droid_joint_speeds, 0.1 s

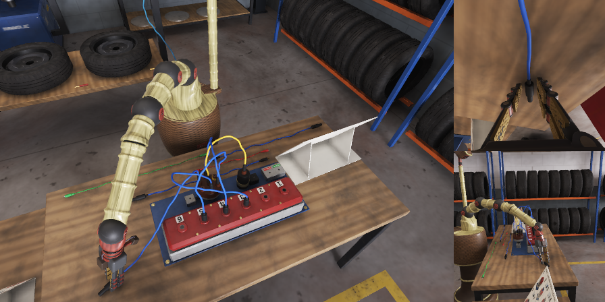R joints 37 62 20 36 -14 45 40, 715 -583 24, 13 -32 -94, 93 36 0, 36. Torso joints 222. Base. Camera 1146 -351 1059, -58 31 -75, 46 89 1

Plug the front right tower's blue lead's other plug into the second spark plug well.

[0.01, 0.11, -0.06, -0.08, 0.01, 0.03, -0.02, 0.73, 0.000, 0.000, 0.000, 0.00]
